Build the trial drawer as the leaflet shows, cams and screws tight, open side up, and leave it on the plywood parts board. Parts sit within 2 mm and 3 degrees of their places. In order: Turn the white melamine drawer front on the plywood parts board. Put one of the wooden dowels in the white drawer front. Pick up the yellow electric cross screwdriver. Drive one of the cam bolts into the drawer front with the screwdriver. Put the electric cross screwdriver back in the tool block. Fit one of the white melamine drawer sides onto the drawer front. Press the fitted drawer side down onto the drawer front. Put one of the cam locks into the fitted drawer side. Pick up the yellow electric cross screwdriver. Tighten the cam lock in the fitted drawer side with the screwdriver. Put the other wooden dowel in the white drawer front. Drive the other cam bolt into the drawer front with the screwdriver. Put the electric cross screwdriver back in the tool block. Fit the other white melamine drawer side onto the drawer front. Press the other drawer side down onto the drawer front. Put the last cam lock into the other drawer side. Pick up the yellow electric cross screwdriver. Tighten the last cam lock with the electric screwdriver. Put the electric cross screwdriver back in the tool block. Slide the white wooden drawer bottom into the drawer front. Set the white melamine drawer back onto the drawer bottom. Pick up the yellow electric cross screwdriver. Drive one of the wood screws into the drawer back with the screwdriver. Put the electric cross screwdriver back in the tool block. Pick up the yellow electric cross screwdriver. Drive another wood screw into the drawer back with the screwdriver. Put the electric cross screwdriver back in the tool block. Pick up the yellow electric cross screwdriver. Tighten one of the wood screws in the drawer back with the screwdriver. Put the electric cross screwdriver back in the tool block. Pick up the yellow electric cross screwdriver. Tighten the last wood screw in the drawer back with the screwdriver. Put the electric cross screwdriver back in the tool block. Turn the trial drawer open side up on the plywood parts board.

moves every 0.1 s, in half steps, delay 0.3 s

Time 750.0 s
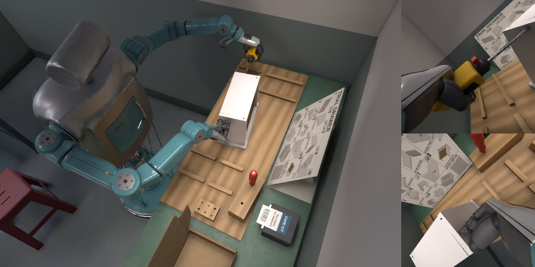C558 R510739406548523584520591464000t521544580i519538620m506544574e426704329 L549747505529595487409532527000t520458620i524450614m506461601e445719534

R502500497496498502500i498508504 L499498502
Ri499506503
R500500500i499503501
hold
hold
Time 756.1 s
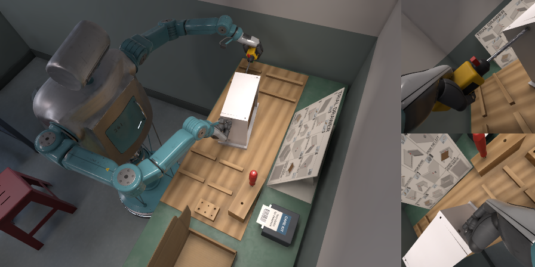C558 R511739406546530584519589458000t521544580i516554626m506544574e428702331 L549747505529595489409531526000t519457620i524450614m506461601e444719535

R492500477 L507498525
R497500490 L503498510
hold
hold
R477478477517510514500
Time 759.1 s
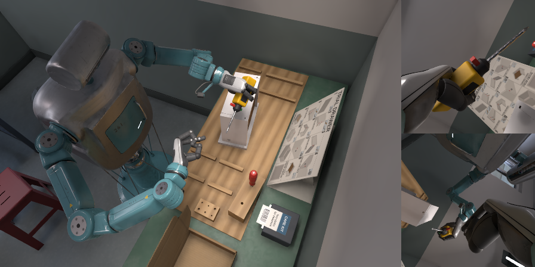C558 R486694361580521556448479582000t521544580i518547624m506544574e397706298 L531708409566575503438552559000t520457620i524450614m506461601e483724482

L494530380531532463500e497496449
L506536381529536467500e497496459
L513536382526538467500e496494460
L515538383526540467500e496490458
L514538384527540465500e495486455
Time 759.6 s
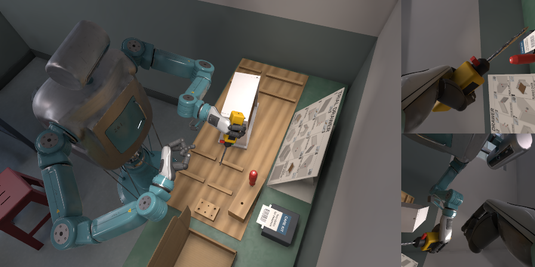C558 R480691353580526554461454580000t521544580i518547624m506544574e387707294 L524711377589544509470543585000t520457620i524450614m506461601e484723461

L515538386527540465500
L517536394525536471500
L515536410522532476500
L509534435516524482500
L507536463509514491500
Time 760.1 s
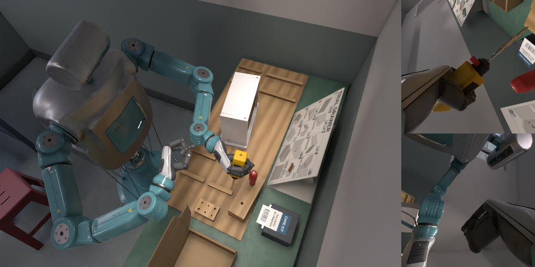C558 R480691353580526554461455580000t521544580i518547624m506544574e387707294 L528720344598512485512521597000t520457620i524450614m506461601e483720447

L505530486504508498500
L504516498
hold
hold
L502500501500500503500
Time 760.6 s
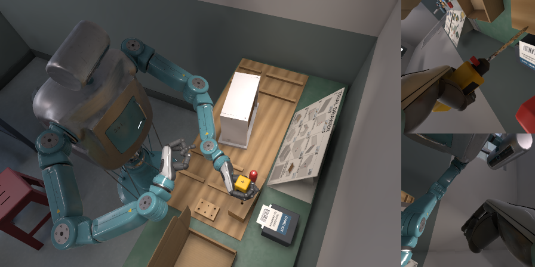C558 R480691353580526554461455580000t521544580i518547624m506544574e387707294 L530729328595500469531504595000t520457620i524450614m506461601e478721437

hold
hold
L498510499502502501500
L497520500
L497522500502502501500
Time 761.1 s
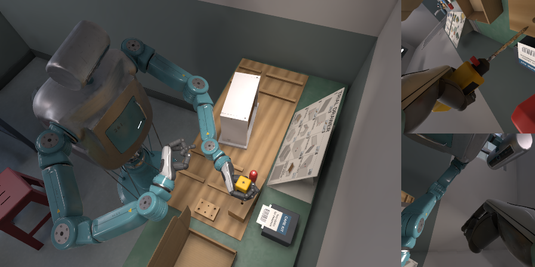C558 R480691353580526554461455580000t521544580i518547624m506544574e387707294 L530729328595501468532504595000t520457620i524450614m506461601e478721437

L500518500
L500516500
L500518500
L500518500
L500514500
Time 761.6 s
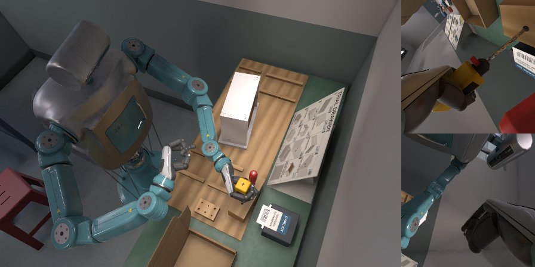C558 R480691353580526554461455580000t521544580i518547624m506544574e387707294 L530734328594501467533504594000t520457620i524450614m506461601e477723437

L498516499
L498516499
L500510500
hold
hold
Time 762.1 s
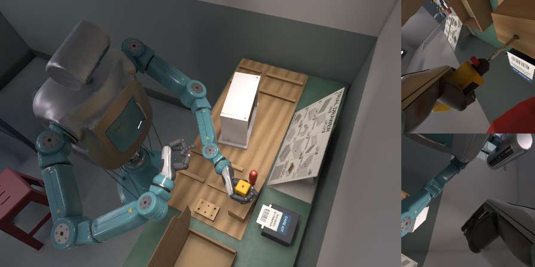C558 R480691353580526554461455580000t521544580i518547624m506544574e387707294 L530739328594501467533503594000t520457620i524450614m506461601e475726436

hold
L500516500e495504497
L500530500e489512495
L500534500e486516492
L500526500e486514492
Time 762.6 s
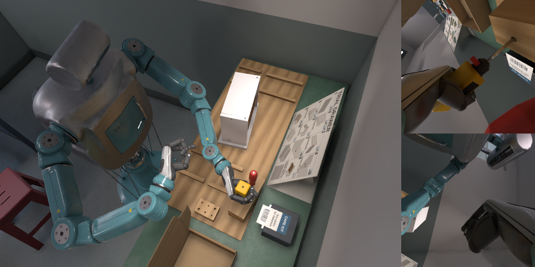C558 R480691353580526554461455580000t521544580i518547624m506544574e387707294 L530740328594501467533504594000t520457620i524450614m506461601e474727436

L498520499e489510495
L500514500e493506495
L500508500e497502498
Le498500499
hold
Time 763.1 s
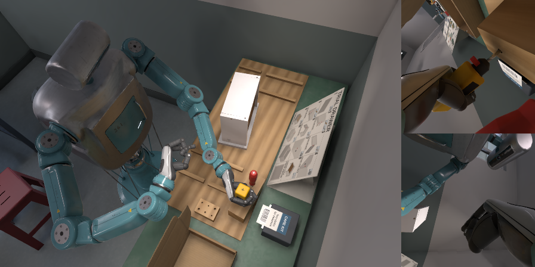C558 R480691353580526554461455580000t521544580i518547624m506544574e387707294 L530747328594501467533504594000t520457620i524450614m506461601e471731434

hold
L500500500t503483492i496509494m501506493
Lt500501500i500499500m500501500
L500500500t500502500i501498500m500499500
Lt499503500i501498500m500499500
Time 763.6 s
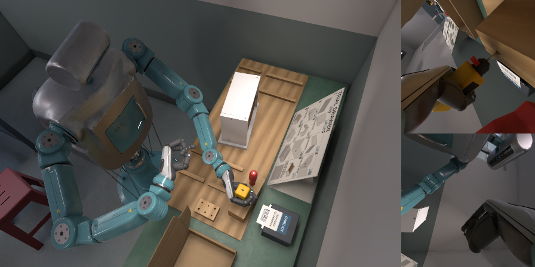C558 R480691353580526554461455580000t521544580i518547624m506544574e387707294 L530748328594501467533504594000t520457620i524450614m506461601e470731434

Li501498500m500499499
Lt499503501i501497502m500497502
Lt497517503i501483508m498480514
Lt496529504i499470510m497470518
Lt496537502i497465508m497458518
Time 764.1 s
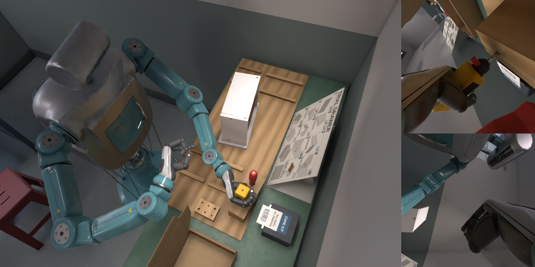C558 R480691353580526554461455580000t521544580i518547624m506544574e387707294 L530748328594501467533504594000t519461620i526446615m506458603e470731434

L500502500500500500500t498521501i498478503m501472509
Lt499508500i496492500m501483504
L500502500t500499500i497502500
hold
hold
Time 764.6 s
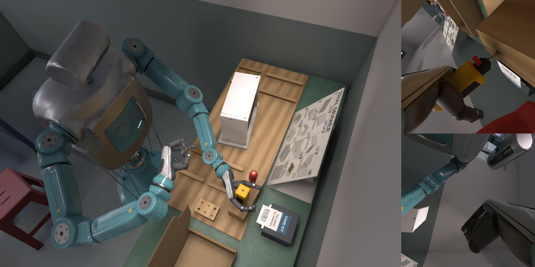C558 R480691353580526554461455580000t521544580i518547624m506544574e387707294 L530748328594501467533504594067t515495624i524410625m503416624e470731434

hold
Rt500500502i499504501 Lm501499501
Rt500499515i499518504m500501511
Rt497483537i499537504m498514534
Rt494455542i503551501m498536547 Li500499500
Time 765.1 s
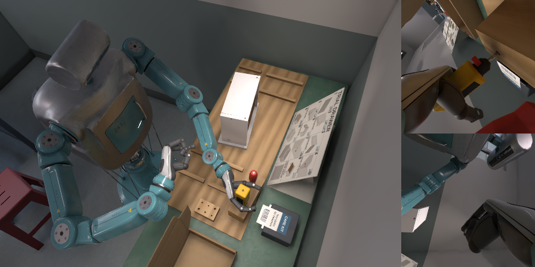C558 R480691353580526554461455580000t521544580i518547624m506544574e387707294 L530748328594501467533504594066t515494624i522413625m504413625e470731434

Rt495449529i504546497m498558539
Rt497458509m500545519
Rt500479498m500531503
Rt500491498i501504499m500513499
hold
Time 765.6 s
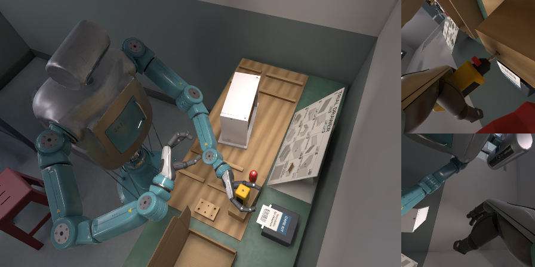C558 R480691353580526554461455580076t515502626i519598626m504586625e387707294 L530748328594501467533504594066t515494624i522413625m504412626e470731434

hold
Rt500508501i500493501m500495500 L455498515e513514534
Rt500514501i500488501m500489500 L408498533e519526563
Rt500516501i500489500m500488500 L387502545e513532568
Rt500513500i500493499m500488500 L391502550499502502500e505532562
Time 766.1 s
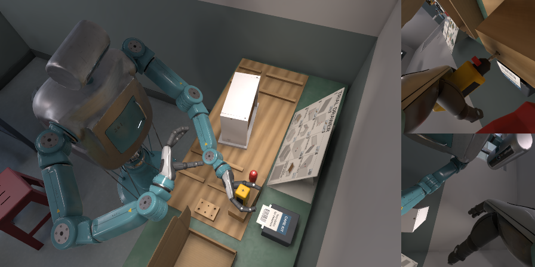C558 R480691353580526554461455580096t515488623i521605624m504606625e387707294 L529748328594501467533504594067t515494624i522412625m504412626e470731434

Rt500512500i500493499m500488500 L408506567494510508500e505532582
Rt500513500i500489500m500488500 L430510588487518515500e507528608
Rt500507500i500488500m500488500 L447514605483524520500
Rt500505500i500489500m500494500 L457516612481526523500
Rt500503500i500495500m500495500 L460516614481528523500
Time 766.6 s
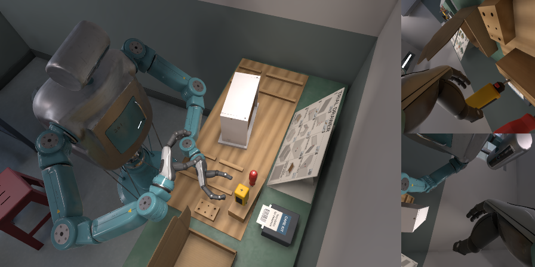C558 R480691353580526554461455580065t515509624i521589625m504588625e387707294 L502749342592505462538508592067t515494624i522412625m504412626e473739452

R500504500497500500500i500497500m500496500 L463516611481528523500
R498524506488502496500t500504500i500497500m500498500 L471514592487522518500
R497548510477502494500t501517497i500487498m500493499 L479512571492514511500e451512578
R496558512475504494500t500503500i500497500m500499500 L483508559493510510500e446514562
R496564512471506492500t500497500i500502500 L486510564497508508500e449506562
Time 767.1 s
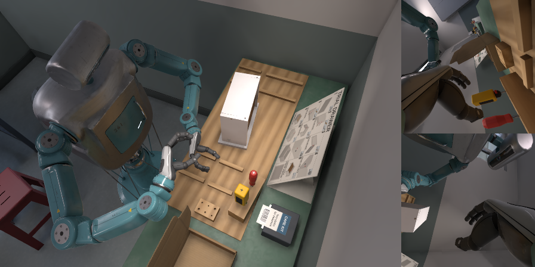C558 R480691353580527553461456581046t515516624i521577625m504577625e387707294 L490753370578515439554532578067t515494624i522412625m505412626e468745488

R493586520464508489500 L493512586507496500500
R490608527458514490500 L500514603516484494500
R488616533465524490500m500501500 L507512611523476489500
R486606534475530490500 L507512603527476487500
R487572525489524492500 L505510572520482490500
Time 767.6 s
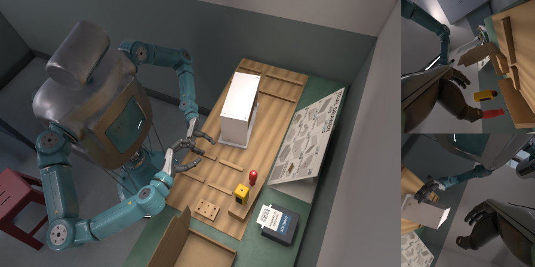C558 R479711357585533540463484592042t515519624i521575625m504576625e384708293 L486756390575519437555535576067t515494624i522412625m505412626e456745508

R491538513496516495500 L505506541511488495500
R495526507498512499500 L504504525507492497500
R498522513501512498500 L503502524505494496500
R497522518501510498500 L503504524505494496500
R494522515501510498500 L502502521505494496500
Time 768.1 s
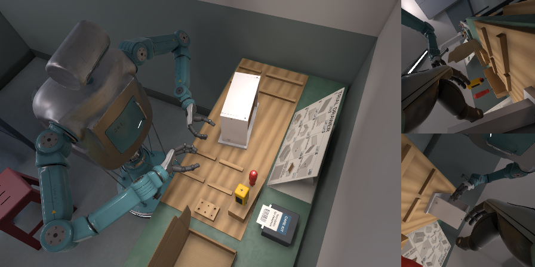C558 R476731363593532516482501598044t515518624i521576625m504576625e378707291 L488758411585522453544517588067t515494624i522412625m505412626e455729523

R494522508500510497500 L502502521507494497500
R494524501498512499500e539436518 L503504524507494497500
R495526504498512499500e538464520 L503504524507494497500
R494544515499522494500e550498523 L503504534509492494500
R488580531500538490500e567564530 L505506555513486492500
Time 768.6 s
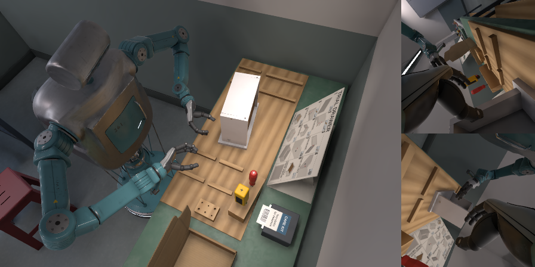C558 R475737366595529508492500600044t515518624i521576625m504576625e386690292 L489759417588522459540511591067t515494624i522412625m505412626e454725526

R483602537499548492500e563622535 L505506555512486494500
R483596534497544493500e544642541 L503502530507492497500
R487566525497532493500 L501500506503498500500
R493530513
hold
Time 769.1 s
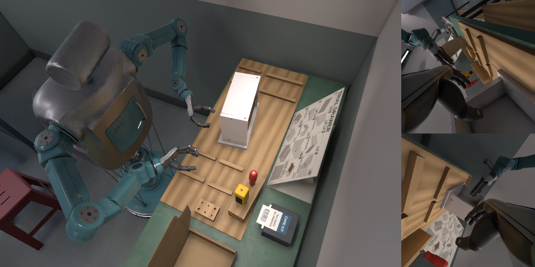C558 R473754371595523479521500598044t515517624i521576625m504576625e400698299 L490760428593521469531501595067t515494624i522412625m505412626e453717531

R500500500
hold
hold
Le484512506
Le469522510
L499502502e459530510
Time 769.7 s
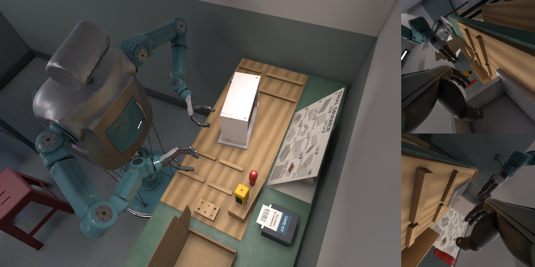C558 R471760373593521470531500595044t515517624i521576625m504576625e403712304 L490760428593521469531500595067t515494624i522412625m505412626e453716531

Le453534508
Le447538506
Le442542503
Le440544499
Le442542495
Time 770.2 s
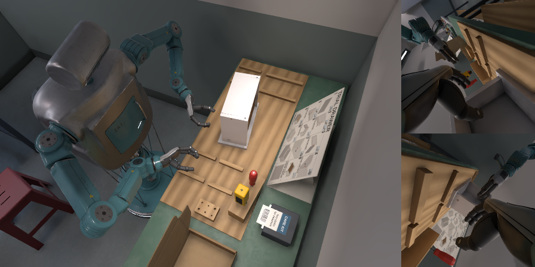C558 R471760373593521470531500595044t515517624i521576625m504576625e403712304 L490760428593521469531500595067t515494624i522412625m505412626e445722533

Le449536493
Le455532490
L500500500e461528489
Le465524490
Le471522489
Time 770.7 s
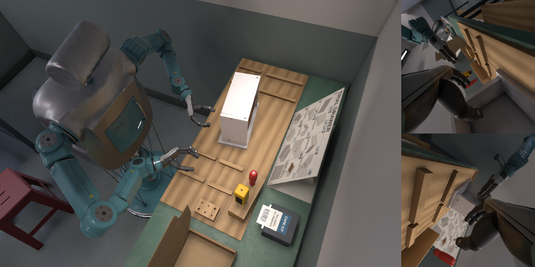C558 R471760373593521470531500595044t515517624i521576625m504576625e403712304 L490760428593521469531500595067t515494624i522412625m505412626e430733533

Le474520489
Le474518489
Le475516487
Le477516488
Le478516487
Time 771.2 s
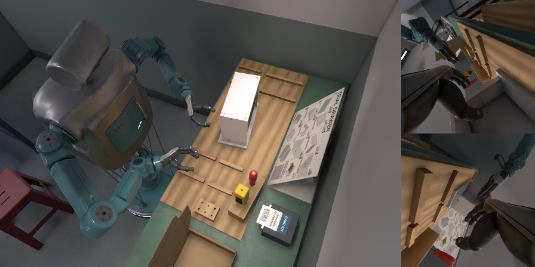C558 R471760373593521470531500595044t515517624i521576625m504576625e403712304 L490760429593521469531501595067t515494624i522412625m505412626e421739530

Le479514488
hold
hold
hold
Re494510498
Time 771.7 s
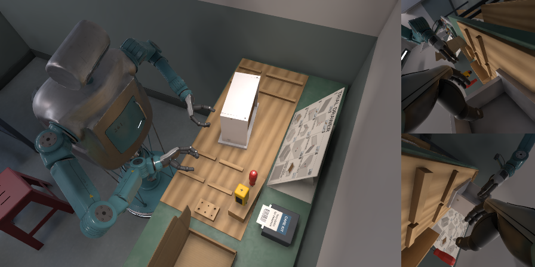C558 R471760373593521470531500595044t515517624i521576625m504576625e403712304 L490760428593521469531501595067t515494624i522412625m505412626e415743526

Re471536492
Re447560489
R500500500e437570492
Re438570500
Re439566506
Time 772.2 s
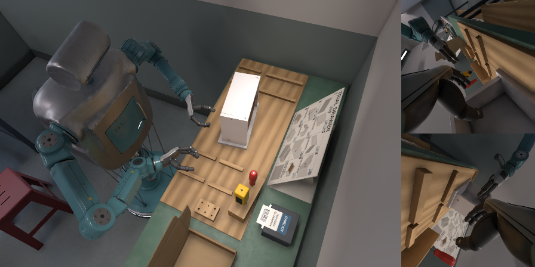C558 R472760373593521470531500595044t515517624i521576625m504576625e401715303 L490760429593521469531500595067t515494624i522412625m505412626e415744526

Re442562513
Re444562519
Re447560523
Re449556530
Re451552534
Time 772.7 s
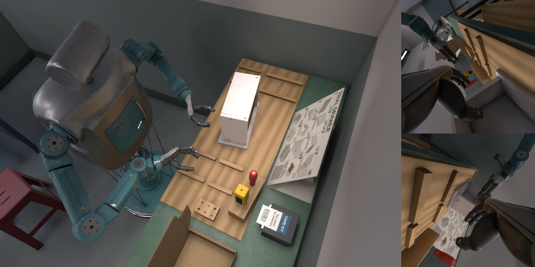C558 R472760373593521470531500595044t515517624i521576625m504576625e385733303 L490760428593521469531500595067t515494624i522412625m505412626e415743526

Re454550536
Re459548540
Re461544544
Re462540547
Re465538549
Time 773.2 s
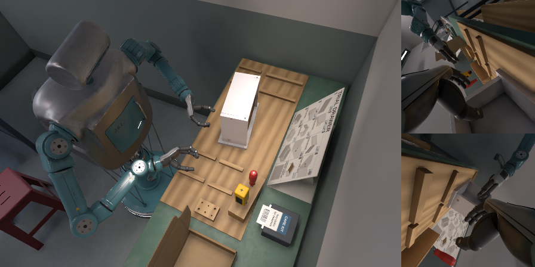C558 R471761373593521470531500595044t515517624i521576625m504576625e372747311 L490760428593521469531500595067t515494624i522412625m505412626e415743526

Re470536550
hold
hold
hold
hold
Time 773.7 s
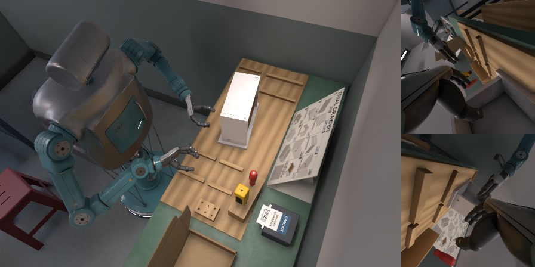C558 R471761373593521470531500595044t515517624i521576625m504576625e362757323 L490760428593521469531500595067t515494624i522412625m505412626e415743526

B500502500
B499510500
R500500500 B497524500
B496538500
B495549500
B495556501
